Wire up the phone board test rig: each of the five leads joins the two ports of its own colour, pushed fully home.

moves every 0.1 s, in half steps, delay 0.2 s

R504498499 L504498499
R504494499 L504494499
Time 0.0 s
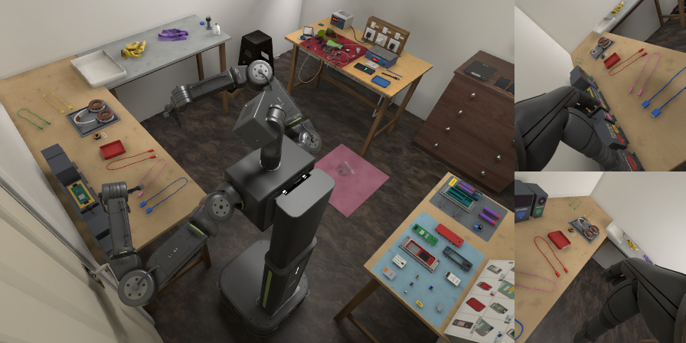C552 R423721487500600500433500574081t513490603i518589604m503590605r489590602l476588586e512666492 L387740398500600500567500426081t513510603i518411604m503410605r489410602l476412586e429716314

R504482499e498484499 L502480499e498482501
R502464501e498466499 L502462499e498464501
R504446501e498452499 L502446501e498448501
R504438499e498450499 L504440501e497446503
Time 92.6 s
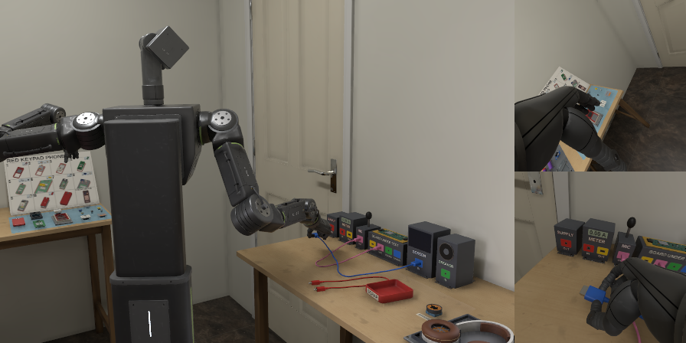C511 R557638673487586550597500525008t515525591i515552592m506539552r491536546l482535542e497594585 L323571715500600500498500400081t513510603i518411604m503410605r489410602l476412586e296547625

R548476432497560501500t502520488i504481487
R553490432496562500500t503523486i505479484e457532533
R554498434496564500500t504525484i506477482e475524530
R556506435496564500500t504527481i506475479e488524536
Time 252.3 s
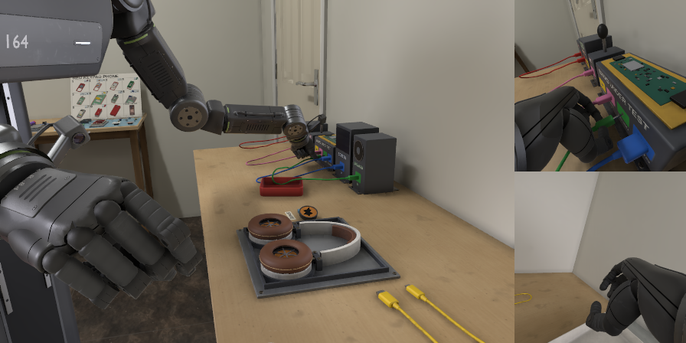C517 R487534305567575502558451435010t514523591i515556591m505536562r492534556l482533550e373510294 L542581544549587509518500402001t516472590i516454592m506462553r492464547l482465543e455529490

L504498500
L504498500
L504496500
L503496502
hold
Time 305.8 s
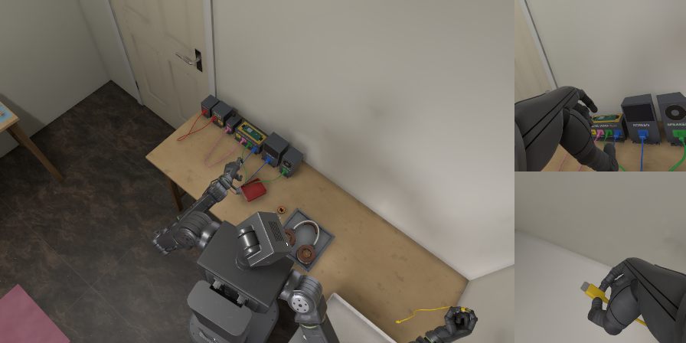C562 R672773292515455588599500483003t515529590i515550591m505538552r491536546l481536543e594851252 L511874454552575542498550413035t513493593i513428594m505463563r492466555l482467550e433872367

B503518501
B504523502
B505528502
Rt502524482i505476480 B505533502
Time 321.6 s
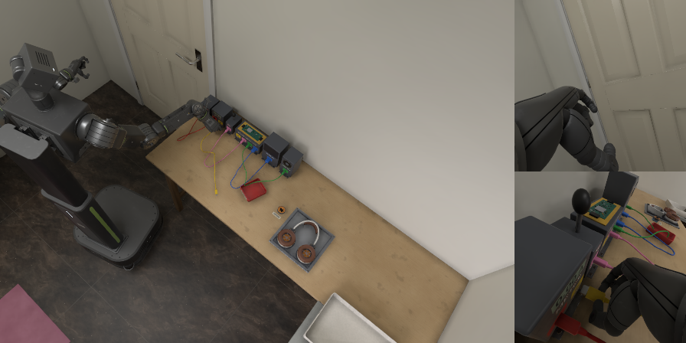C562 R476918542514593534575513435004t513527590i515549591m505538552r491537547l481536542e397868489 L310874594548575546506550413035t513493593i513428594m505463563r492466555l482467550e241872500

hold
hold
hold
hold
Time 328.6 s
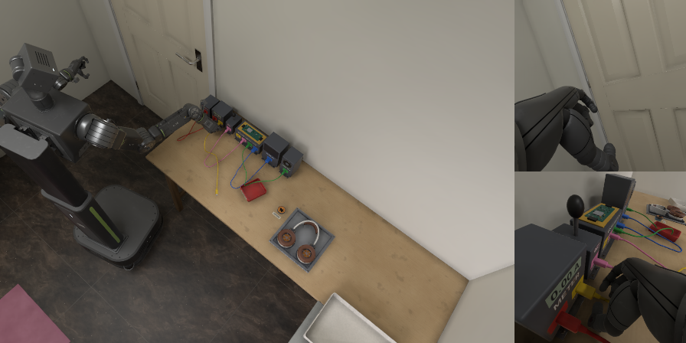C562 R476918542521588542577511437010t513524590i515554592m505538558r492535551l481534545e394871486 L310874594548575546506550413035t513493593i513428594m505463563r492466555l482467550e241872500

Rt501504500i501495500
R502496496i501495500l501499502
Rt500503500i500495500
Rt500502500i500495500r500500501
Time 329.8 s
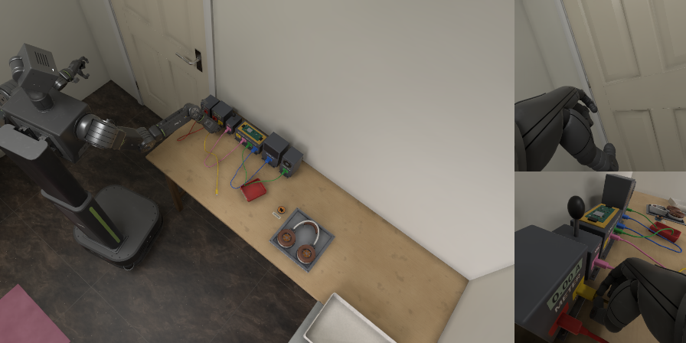C562 R476918542521589541577511437000t514531590i516544592m505537562r492534555l482533550e395871486 L310874594548575546506550413035t513493593i513428594m505463563r492466555l482467550e241872500

Rt502507496i502491495m500500497l501500498
R509500518t502508496r500500498
Rt501509496i501490494m500500497r500501498l500500498
hold
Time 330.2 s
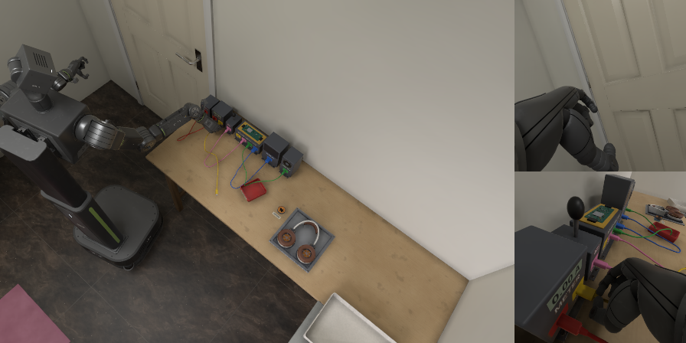C562 R476918542521589541577511437000t514531590i516545592m505537558r492533552l483533547e395870487 L309873593548574547506550414035t513493593i513428594m505463563r492466555l482467550e241872500

Rt502510495i502489494m500500498r500501498l500501499
hold
R505500509t501505497i501494496m500500501r500500501
R501500503t501496500i500505499m500501503r500500503l500499502
R498500499t500490501i498512500m500501504r500500503l500498503
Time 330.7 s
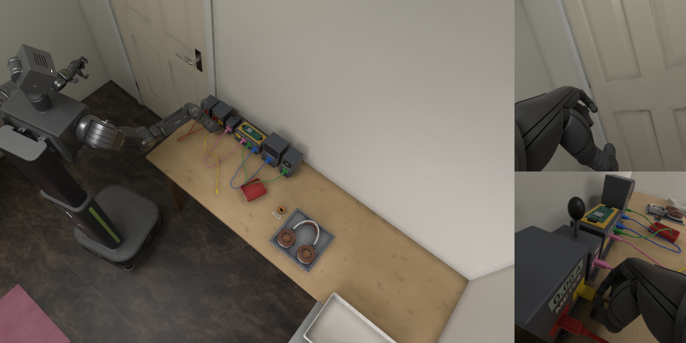C562 R476918542521589541577511437000t514532590i516545591m505537557r492534551l482534546e395870487 L309873593548575546506550414035t513493593i513428594m505463563r492466555l482467550e241872500

R495498496t500488502i498513500r500500503
R497498492i498513502m500500502l500500501
R496500489t500497500i499506501r500500502l500501501
Ri500501500m500499502
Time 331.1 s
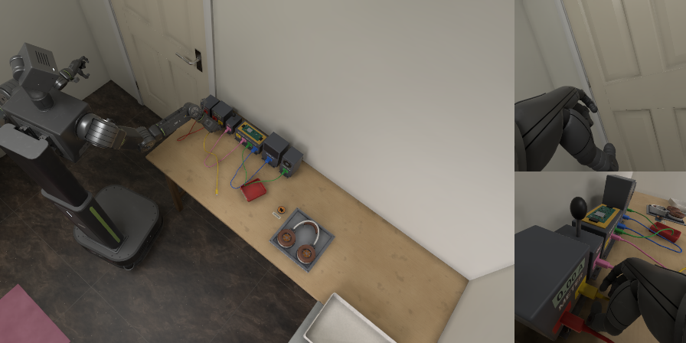C562 R476918542521589541577511437016t514520591i514560591m505538560r492534554l482532549e394871486 L310874594548575546506549413035t513493593i513428594m505463563r492466555l482467550e241872500

R496494494i500498500m500499502
R491480491l500500501
R481462484e486514478
R467438477497494496500e481524462
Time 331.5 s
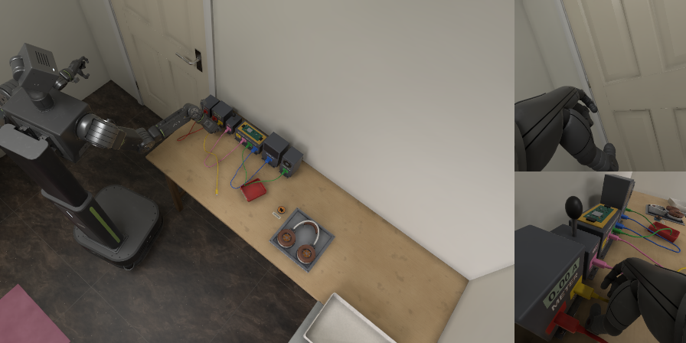C562 R475916541521589541577511437015t514520591i514558592m505537562r492534555l482533550e392872485 L310874594548575546506550413035t513493593i513428594m505463563r492466555l482467550e241872500

R455422473496484494500e479528447
R448416479493468488500e476530439
R445418484491456482500e477528433
R447428490491448478500e482526429
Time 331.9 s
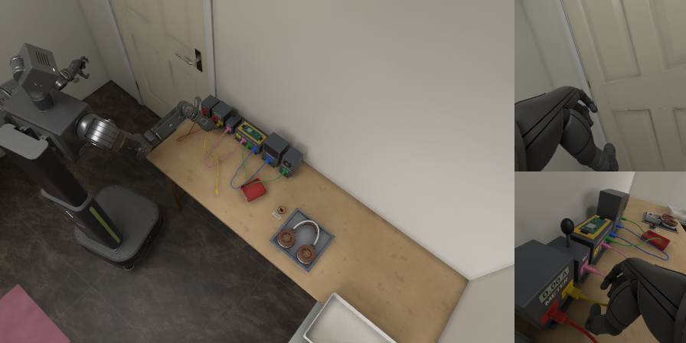C562 R468904537521589541582507444015t514520591i514558592m505537562r492534555l482533550e388877477 L310874594548575546506550413035t513493593i513428594m505463563r492466555l482467550e241872500

R450436493493446474500e498520419
R451444496494444475500e508516415
R451448496497444474500e513510415
R453452497499444475500e523506413
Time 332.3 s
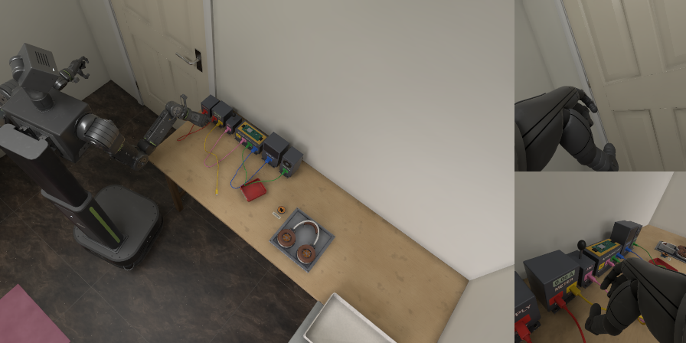C562 R458891536521588544597489477015t514520591i514558592m505537562r492534555l482533550e387881463 L310874594548575546506550413035t513493593i513428594m505463563r492466555l482467550e241872500

R454454498502444474500e532498409
R453458499503442475500e536492409
R452460499506442474500e537486411
R451464500508444475500e539482412
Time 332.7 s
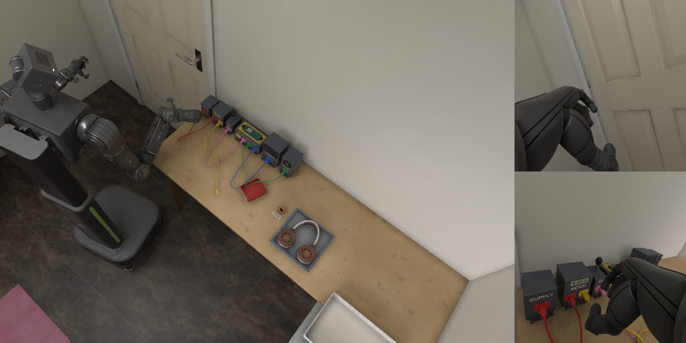C562 R451884536519585550597475506015t514520591i514558592m505537562r492534555l482533550e392881447 L310874594548575546506550413035t513493593i513428594m505463563r492466555l482467550e241872500

R449466499510444476500
R446468500513444478500
R445472498514446480500
R445478495512456484500
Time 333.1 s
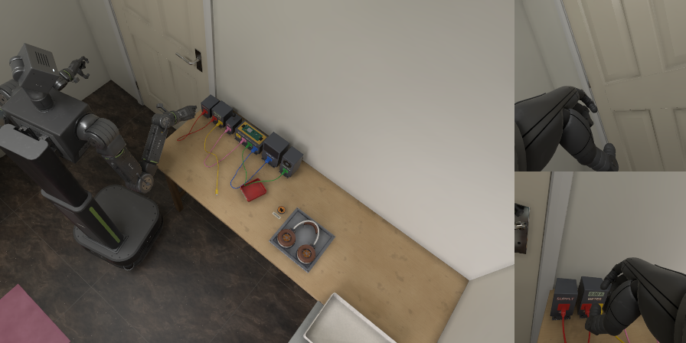C562 R440877537511579561582458539015t514520591i514558592m505537562r492534555l482533550e398877433 L310874594548575546506550413035t513493593i513428594m505463563r492466555l482467550e241872500

R447484494510468489500
R462490497505480494500
R479496498504490497500
hold
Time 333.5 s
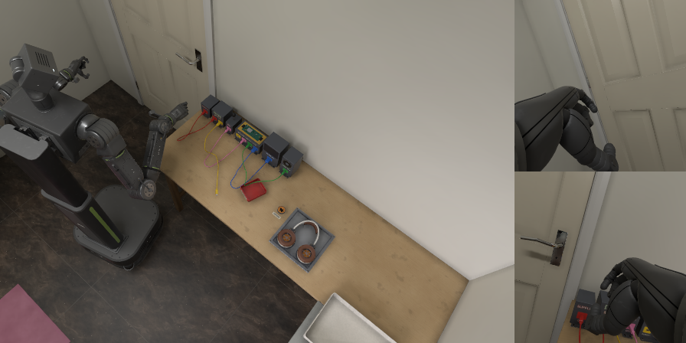C562 R432874536505575566571451551015t514520591i514558592m505537562r492534555l482533550e402873424 L310874594548575546506550413035t513493593i513428594m505463563r492466555l482467550e241872500

hold
hold
B500499499
B498494492
B495484480
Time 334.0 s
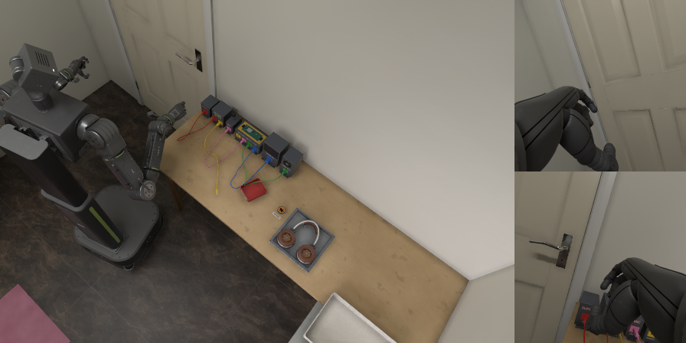C562 R431874536504575566570450551015t514520591i514558592m505537562r492534555l482533550e402873423 L310874594548575546506550413035t513493593i513428594m505463563r492466555l482467550e241872500

B492472465
B489462451
B485454440
B482448433
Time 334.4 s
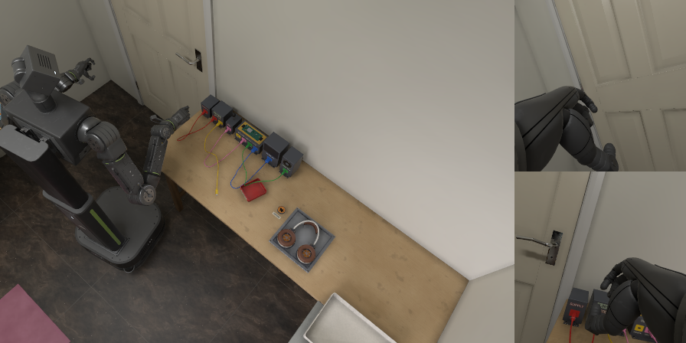C562 R443874523510575566573450546015t514520591i514558592m505537562r492534555l482533550e407872407 L326874589551575542500549413035t513493593i513428594m505463563r492466555l482467550e254872500

B481445429
B481444427
B482446428
B483450434
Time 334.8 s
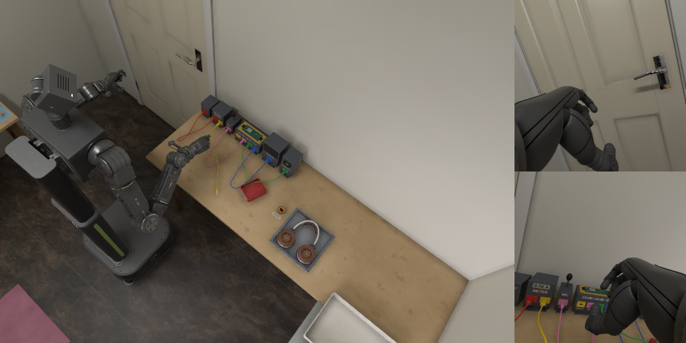C562 R471874479522575563581450530015t514520591i514558592m505537562r492534555l482533550e412873373 L370874567558575531482550415035t513493593i513428594m505463563r492466555l482467550e281872495

B485456442
B489464453
B492474466
B496485481
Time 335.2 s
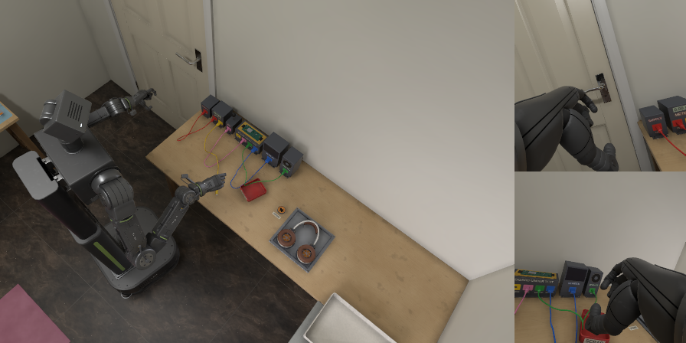C562 R488874434534575558586450514015t514520591i514558592m505537562r492534555l482533550e410873344 L406873540563575520466550420035t513493593i513428594m505463563r492466555l482467550e303872487

R496498506 B500493491
B505492488
B510483475
B514472460
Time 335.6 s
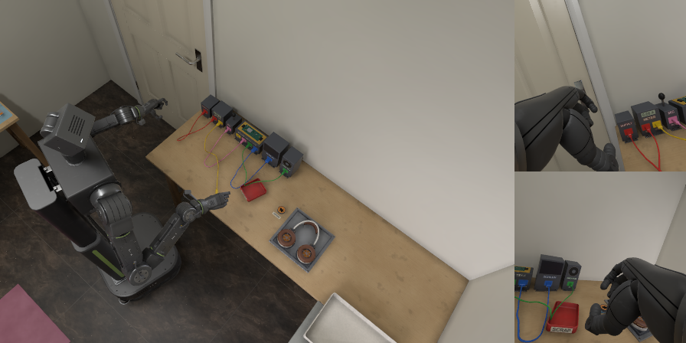C562 R491874420538575555586450509015t514520591i514558592m505537562r492534555l482533550e410873337 L416874531565575516462550422035t513493593i513428594m505463563r492466555l482467550e309872485

B518463447
B521455437
B523450431
B524448427
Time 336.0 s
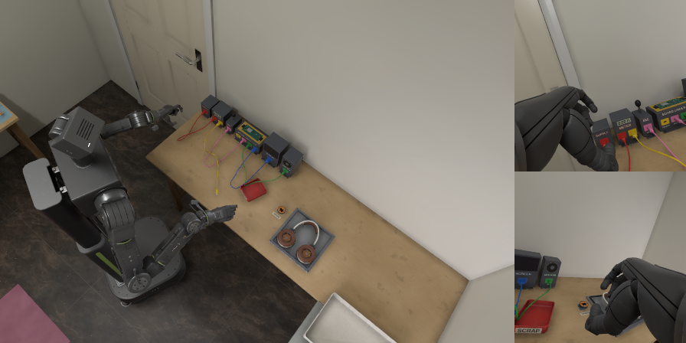C562 R507874391545575549587450496015t514520591i514558592m505537562r492534555l482533550e413872321 L449874512566575506450550429035t513493593i513428594m505463563r492466555l482467550e336872482

B524449427
B523451429
B521455436
B518461445
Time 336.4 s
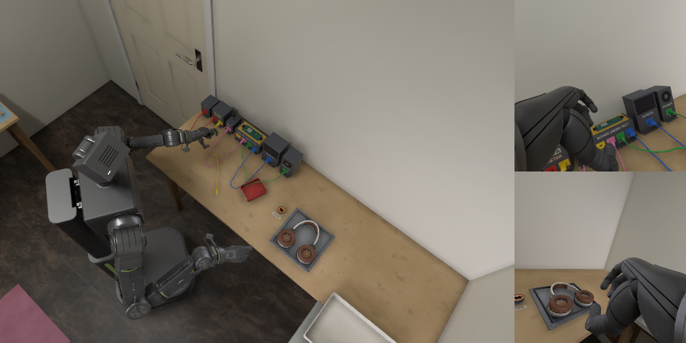C562 R521874346554575538584450477015t514520591i514558592m505537562r492534555l482533550e413873298 L490874477566575492436550441035t513493593i513428594m505463563r492466555l482467550e373872472

B515469456
B511479469
B505490484
hold
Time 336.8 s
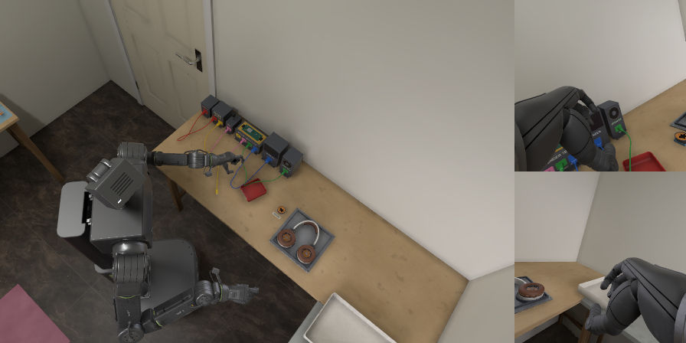C562 R524874317559575531580450467015t514520591i514558592m505537562r492534555l482533550e411873283 L510874450564575484429550450035t513493593i513428594m505463563r492466555l482467550e394872461

hold
hold
hold
hold
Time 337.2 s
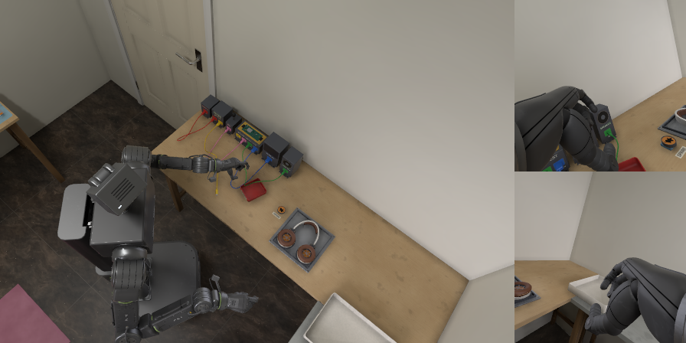C562 R523874315560575530580450466015t514520591i514558592m505537562r492534555l482533550e410873283 L511874449564575482429550451035t513493593i513428594m505463563r492466555l482467550e395872460

hold
hold
hold
E502500
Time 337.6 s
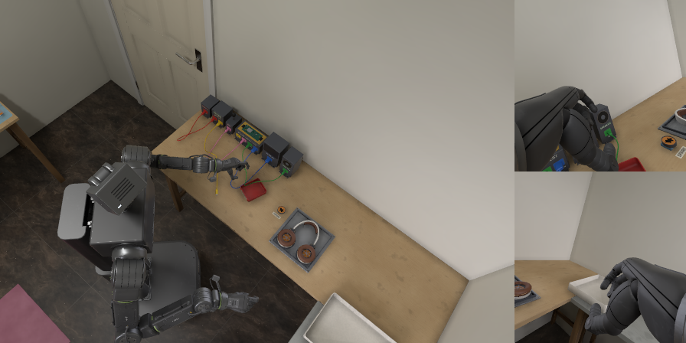C562 R523874314559575530580450466015t514520591i514558592m505537562r492534555l482533550e411873282 L512874448564575482428550451035t513493593i513428594m505463563r492466555l482467550e396872460

E516500
E541500
E572500
E603500
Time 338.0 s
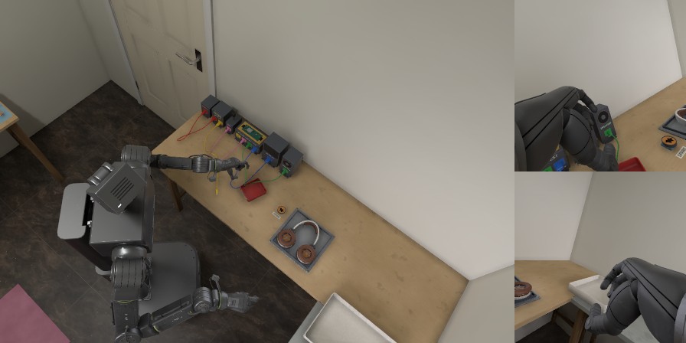C562 R523874314560575530580450466015t514520591i514558592m505537562r492534555l482533550e411873282 L512874448564575482428550451035t513493593i513428594m505463563r492466555l482467550e396872460

E630500
E649500
E659500
E660500
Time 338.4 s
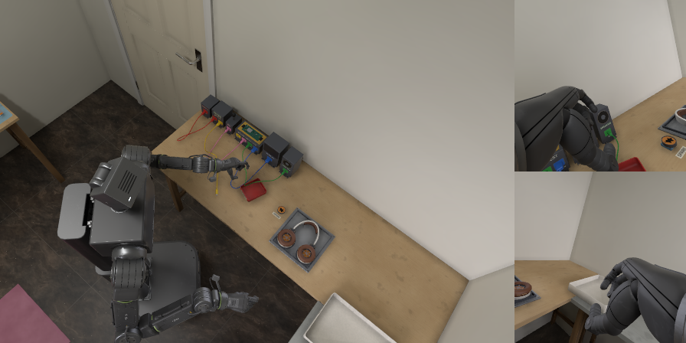C562 R523874314560575530580450466015t514520591i514558592m505537562r492534555l482533550e411873282 L512874448564575482428550451035t513493593i513428594m505463563r492466555l482467550e396872460

E651500
E634500
E608500
E577500
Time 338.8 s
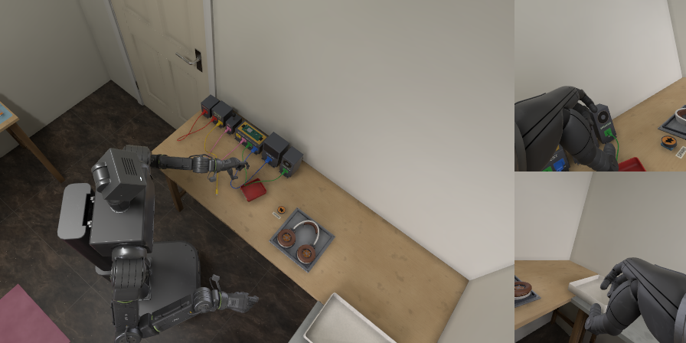C562 R523874314560575530580450466015t514520591i514558592m505537562r492534555l482533550e411873282 L512874448564575482428550451035t513493593i513428594m505463563r492466555l482467550e396872460

hold
hold
hold
hold
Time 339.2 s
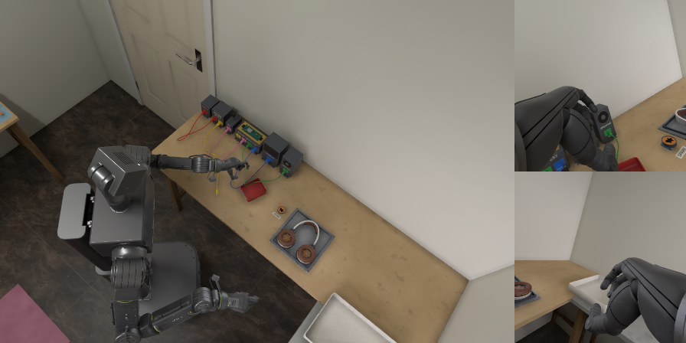C562 R523874314560575530580450466015t514520591i514558592m505537562r492534555l482533550e411873282 L512874448564575482428550451035t513493593i513428594m505463563r492466555l482467550e396872460

hold
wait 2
L479520506t500496497i500504497
L459544512498502501500t501490497i501509497
L435570521493512511500t501488498i501511498
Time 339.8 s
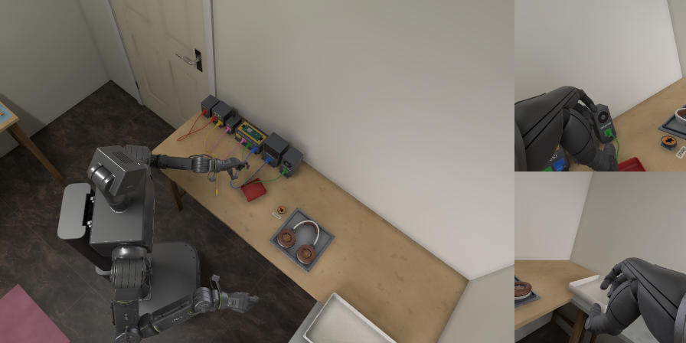C562 R523874314559575530580450466015t514520591i514558592m505537562r492534555l482533550e411873282 L511875449564575482428550451033t513492593i513429593m505463563r492466555l482467550e395872460

L423582528488524520500t500496499i500504499m500500499
L416588533484536531500t501488497i502511496m500500498r500500498l500500499
L418586532483542536500t501500500i500503500m499500500r500500501l500500501
L427584530484544541500m500500501r500500501l500500501
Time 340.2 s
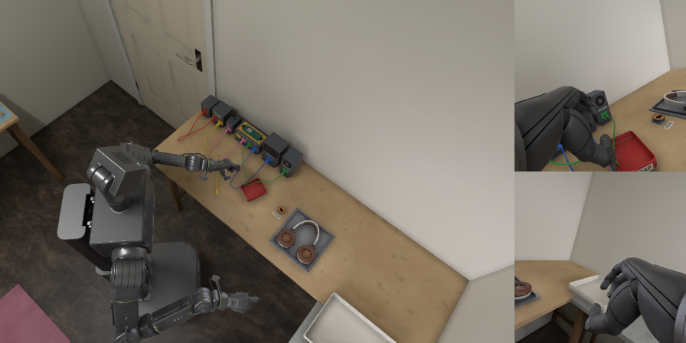C562 R523874314560575530580450466015t514520591i514558592m505537562r492534555l482533550e411873282 L496891453550580467416536460013t514478589i515443589m505463561r492466554l482467549e382860471

L436580525487544541500t500502500i500501501m500500501r500500501
L449568520490536536500t500489496i502512495m500500498r500500498l500500498
L463556514492528529500t500499500i500499500m501500500r500499500l501500500
L473548511496524524500i499495502m500500501r500500501
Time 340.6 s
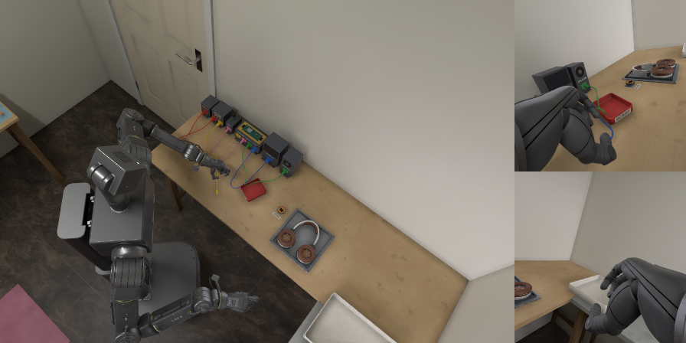C562 R523874315560575530580450466015t514520591i514558592m505537562r492534555l482533550e411873282 L485903456523585452403515479011t514478589i515446589m505463562r492466555l482467550e391834493

L479548512499518518500r500500501l500500501
L481550515501514514500
L486538508500508510500
L490520503
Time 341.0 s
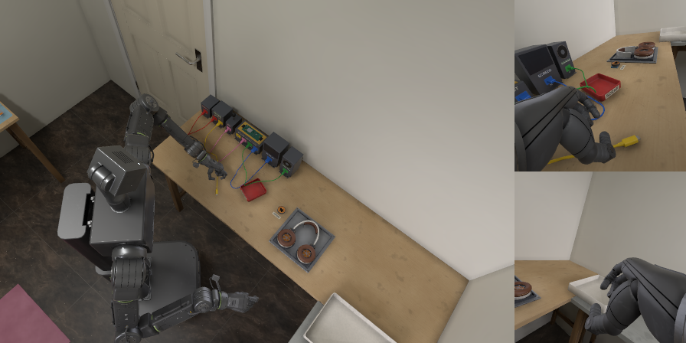C562 R523874315560575530580450466015t514520591i514558592m505537562r492534555l482533550e411873282 L481913458507585448400503491015t514480590i514441591m505464563r492466556l482467550e406825499

hold
L495500497501502502500
hold
hold
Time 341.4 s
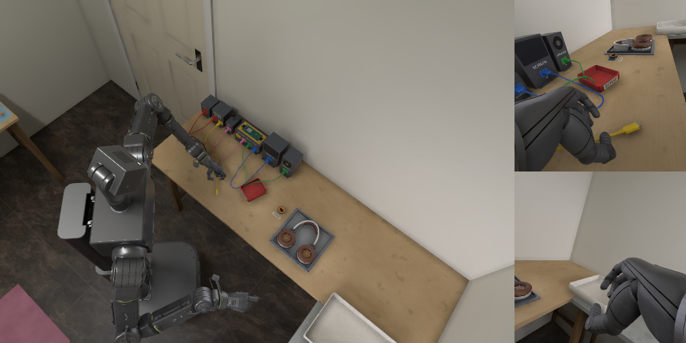C562 R523874315560575530580450466015t514520591i514558592m505537562r492534555l482533550e411873282 L480915459504586448400500493015t514480590i514441591m505464563r492466556l482467550e409824499

hold
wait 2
L498498497
L499498496
hold
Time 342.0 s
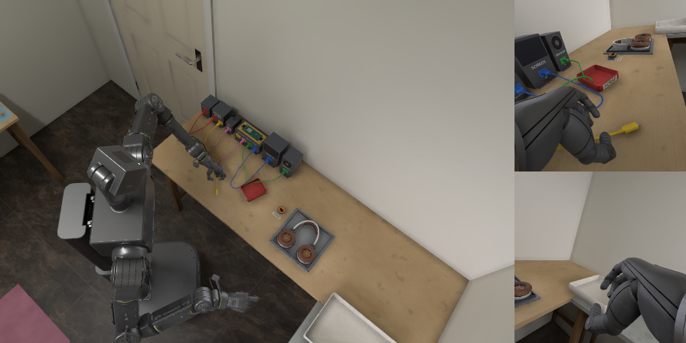C562 R523874315560575530580450466015t514520591i514558592m505537562r492534555l482533550e411873282 L480915458504586449400500493015t514480590i514441591m505464563r492466556l482467550e409824499

hold
hold
L500500484500500503500t500499500i500502500
L503504472501502507500t500497499i500503499
L506508459500502513500t501487496i502512495m500500498r500500498l500500498
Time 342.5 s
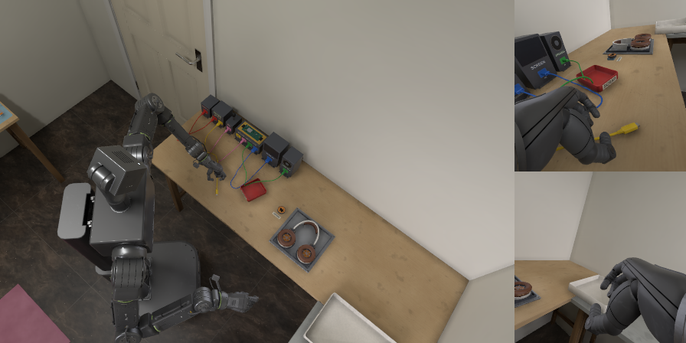C562 R523874315560575530580450466015t514520591i514558592m505537562r492534555l482533550e411873282 L480915458503586449400500493015t514480590i514441591m505464563r492466556l482467550e409824499

L509512457498504517500t500498500i500501500m500500499r500500499l501500500
L507518461499504518500t501492497i502508497m500500499r500500499l500500499
L506522469500504516500t500504502i499496502m500500501r500500501l500500501
L503524478
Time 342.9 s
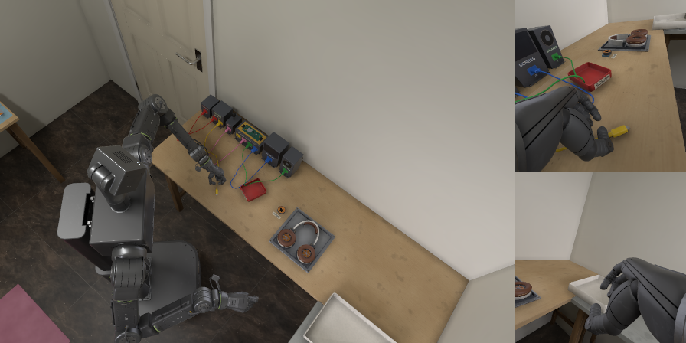C562 R523874315560575530580450466015t514520591i514558592m505537562r492534555l482533550e411873282 L482918451494585448401491495004t515473589i515448590m505464561r492466555l482467550e417825498

L500524484
L498522491501500502500
L498518497
L499514498
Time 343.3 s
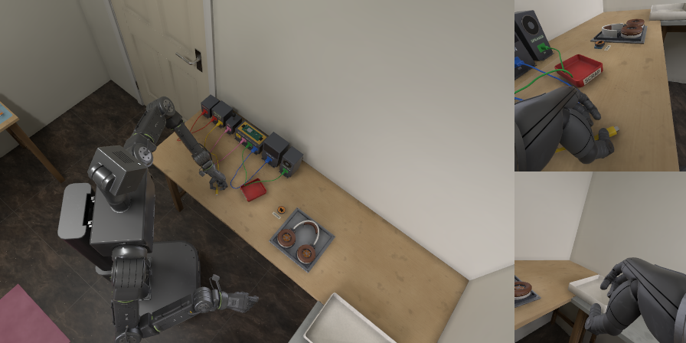C562 R523874315560575530580450466015t514520591i514558592m505537562r492534555l482533550e410873282 L482922448490585448401486496009t515476590i515445591m505464562r492466555l482467550e421828497

L500512500
L499508498
L499504498
L499502498
